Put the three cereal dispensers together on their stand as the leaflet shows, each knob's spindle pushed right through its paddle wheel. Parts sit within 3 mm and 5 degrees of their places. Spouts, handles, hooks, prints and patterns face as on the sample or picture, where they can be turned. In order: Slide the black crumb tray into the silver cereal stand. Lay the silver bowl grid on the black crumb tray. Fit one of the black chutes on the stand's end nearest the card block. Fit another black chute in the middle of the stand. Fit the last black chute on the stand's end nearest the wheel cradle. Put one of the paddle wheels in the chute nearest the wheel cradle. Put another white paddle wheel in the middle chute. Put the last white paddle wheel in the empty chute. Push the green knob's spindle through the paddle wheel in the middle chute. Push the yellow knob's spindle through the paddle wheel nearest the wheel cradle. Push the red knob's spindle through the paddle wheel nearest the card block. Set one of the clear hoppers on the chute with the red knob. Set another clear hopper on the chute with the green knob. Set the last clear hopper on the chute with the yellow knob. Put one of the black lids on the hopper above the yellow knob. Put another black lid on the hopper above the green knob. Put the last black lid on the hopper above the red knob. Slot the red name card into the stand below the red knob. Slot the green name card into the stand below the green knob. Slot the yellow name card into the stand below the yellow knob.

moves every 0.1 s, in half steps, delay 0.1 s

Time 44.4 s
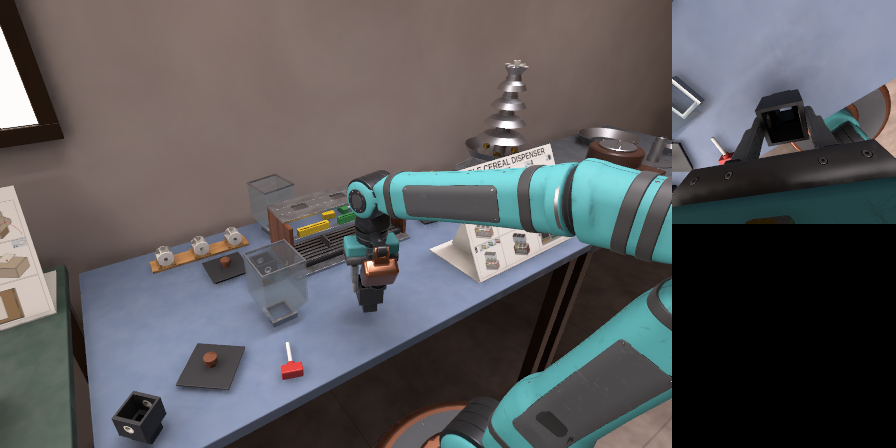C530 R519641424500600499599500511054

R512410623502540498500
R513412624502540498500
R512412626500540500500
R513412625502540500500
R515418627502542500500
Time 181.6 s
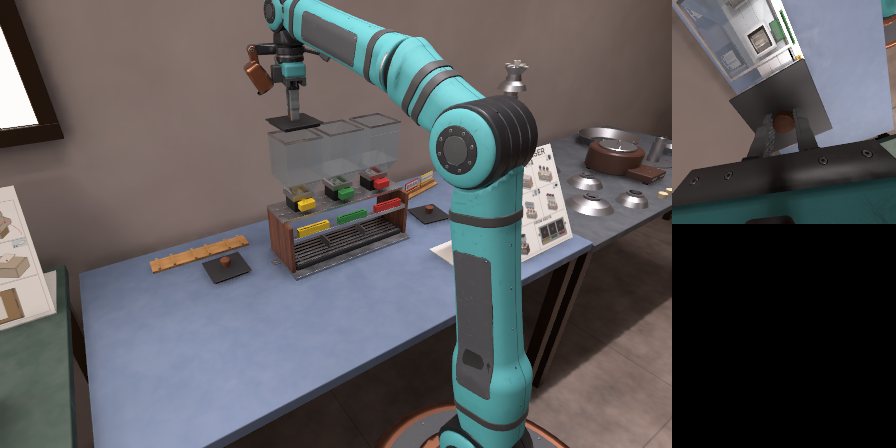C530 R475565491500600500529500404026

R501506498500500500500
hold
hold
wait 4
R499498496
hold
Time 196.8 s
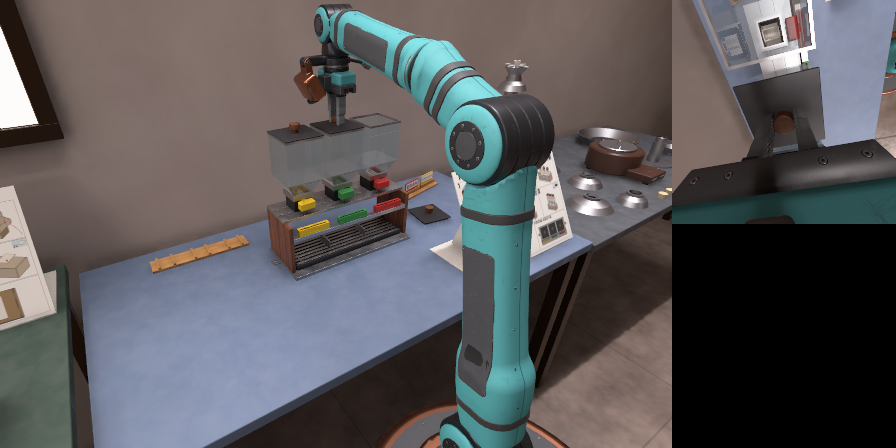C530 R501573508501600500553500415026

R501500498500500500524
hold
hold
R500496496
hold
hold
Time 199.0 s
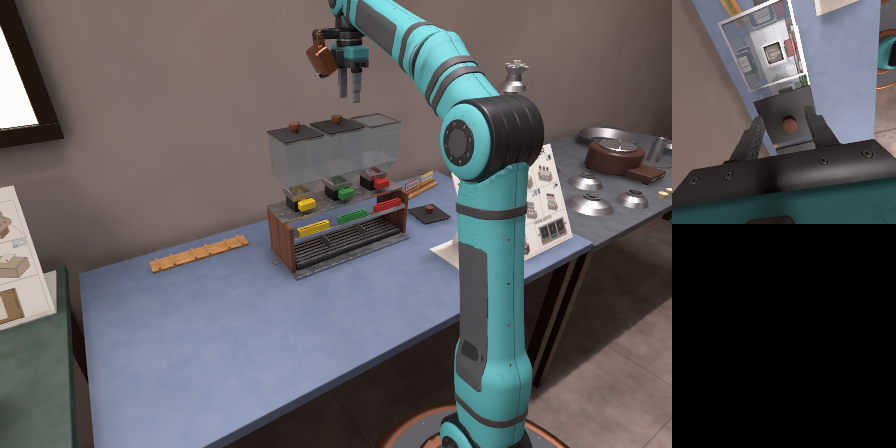C530 R512559514500600500544500410056

R622526579500536500500
R624534582500538500500
R624536583500538500500
R621540578502534501500
R617550571502530500500
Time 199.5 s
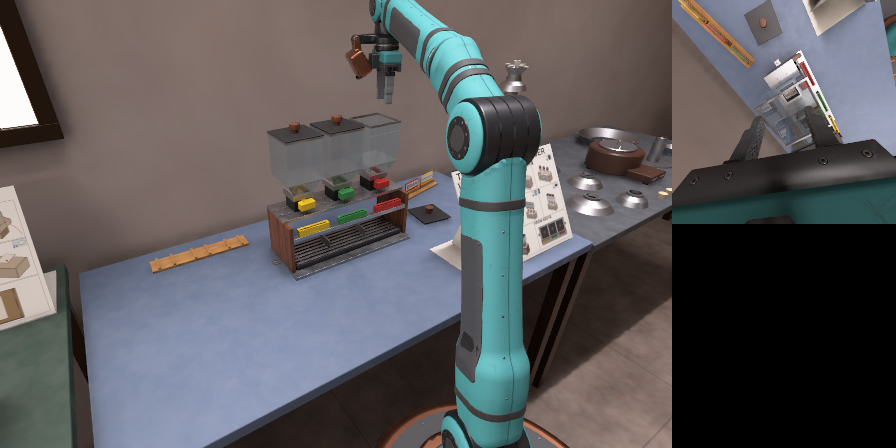C530 R537565531499600499519499402056

R608566559502522498500
R599586545500512498500
R588606530500502498500
R583620518500494500500
R577628512502490500500
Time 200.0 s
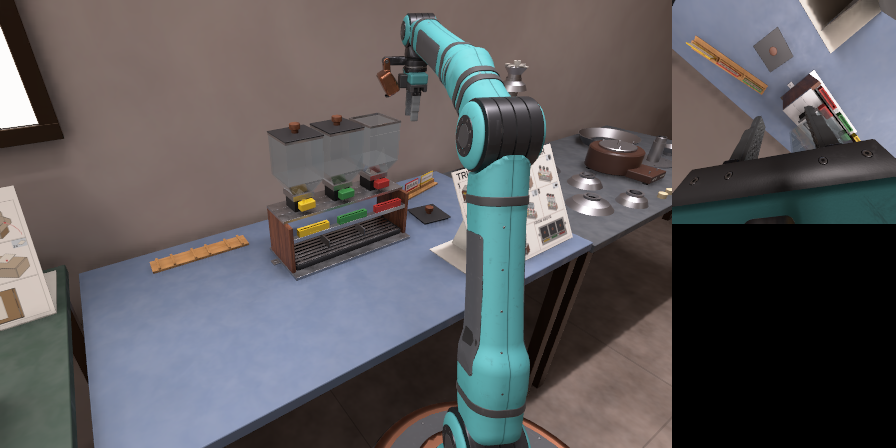C530 R558582542499600499507499400056

R573632510502488500500
R564636508500490498500
R555638508500492498500
R544642506
R536646505
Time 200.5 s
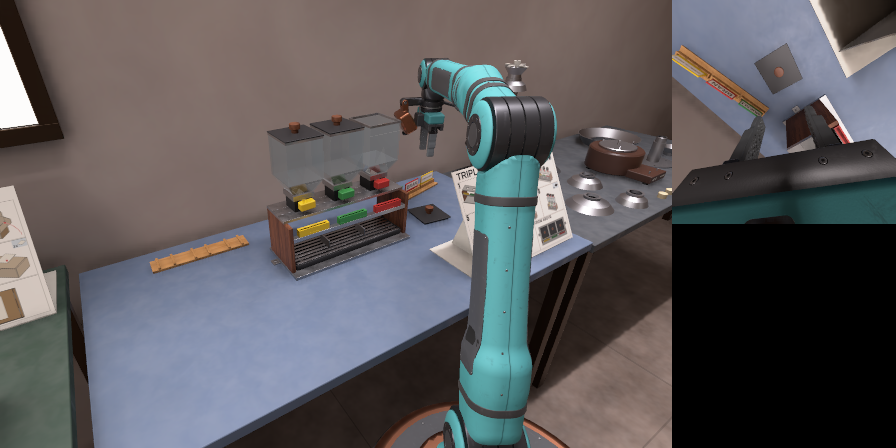C530 R572610545500600499515499401056

R530648504
R526648504
R522638503
R520622501
R516594500500500498500
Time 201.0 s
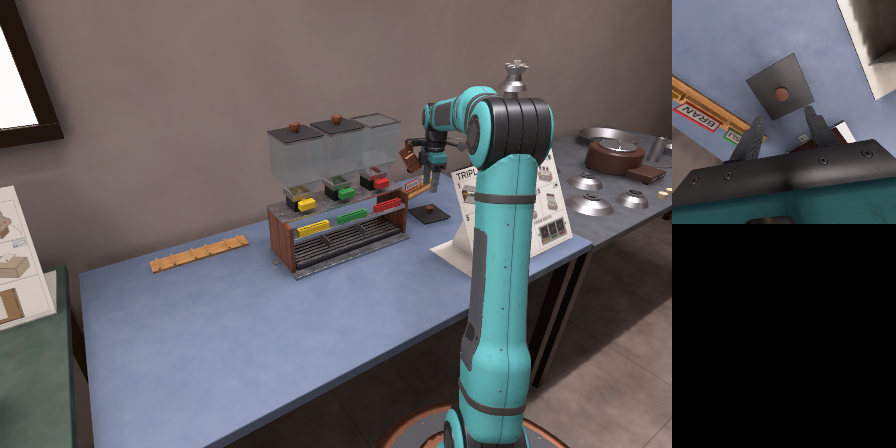C530 R578641546500600499515499401056

R512564500
R506534499
hold
hold
hold
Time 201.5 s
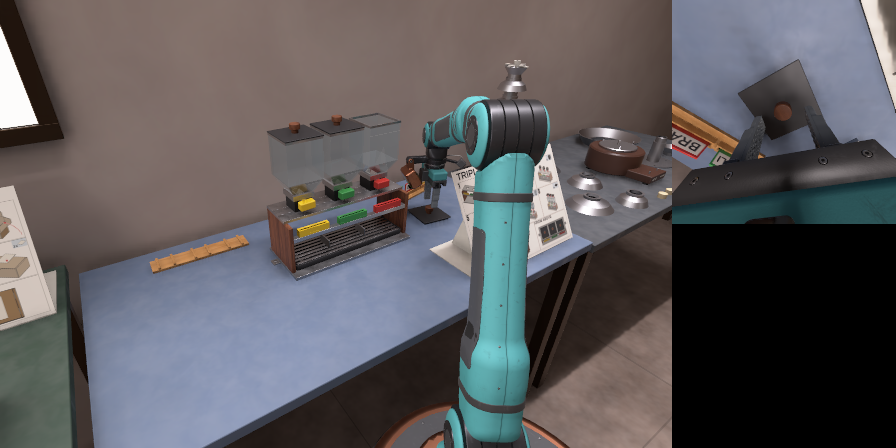C530 R580653547501600499515499401056

R500506498502502500500
R500516500
R498532500
R498540500
R498538498
R500528498
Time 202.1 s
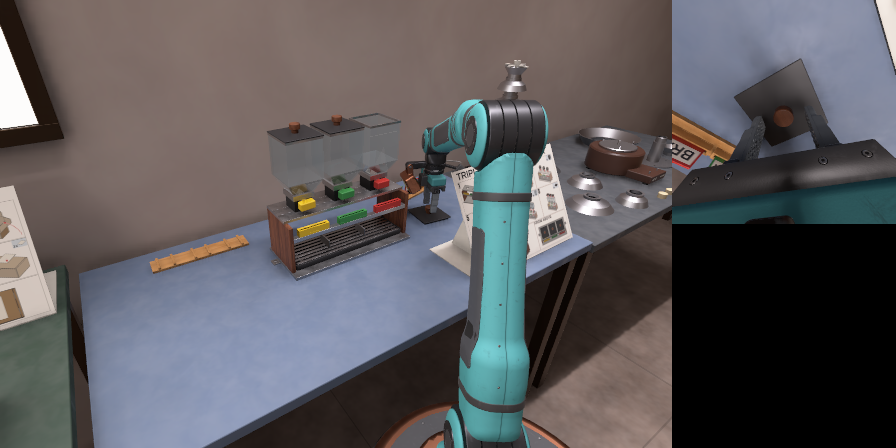C530 R580659547500600500514500401056

R500514498502500502500
hold
hold
hold
R500496498500500500460
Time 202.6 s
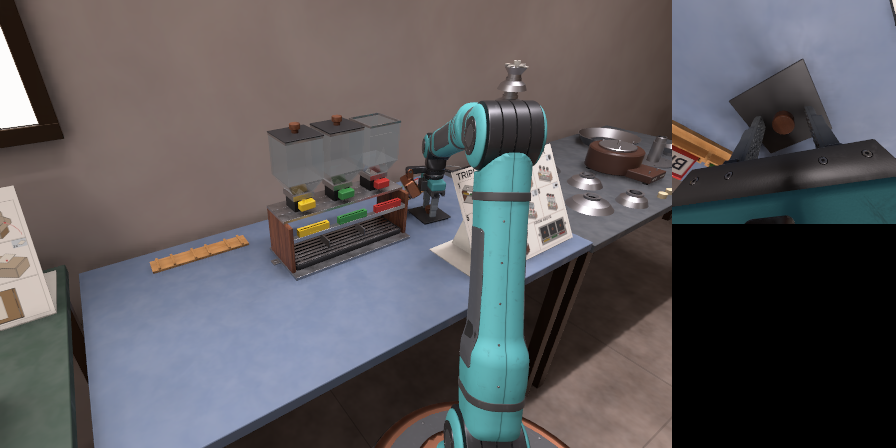C530 R580662547499600501514501401056

R500496498500500500460
R500498498500500500460
R500498498500500500471
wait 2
R500496498
R500490498
R498478498
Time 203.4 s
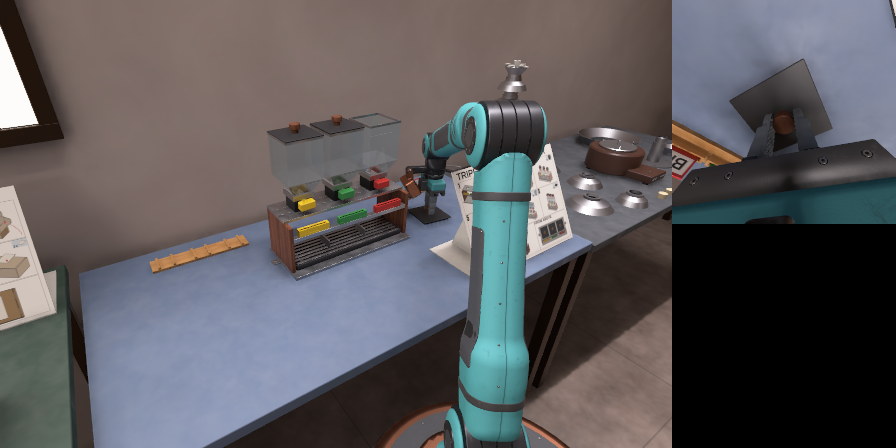C530 R580662547500600500514500401026

R497452495
R495424495
R491394493
R485370492
R481354491
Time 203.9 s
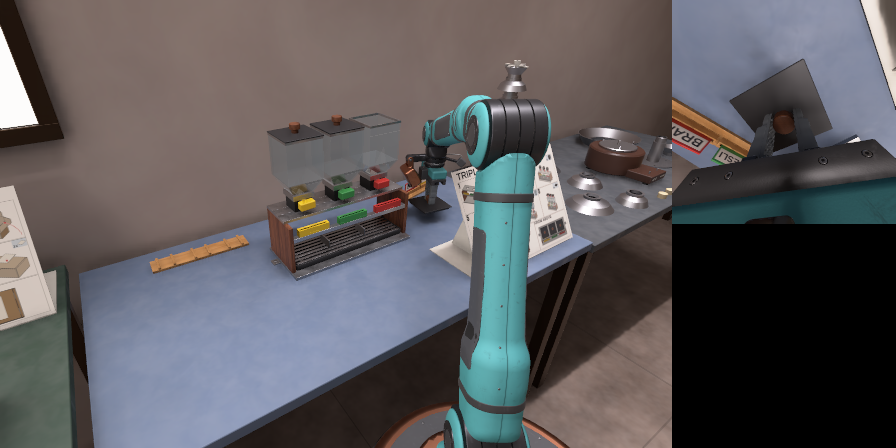C530 R579649546499600500514500401026

R479344489
R479342489
R479342489
R478340487
R478342487
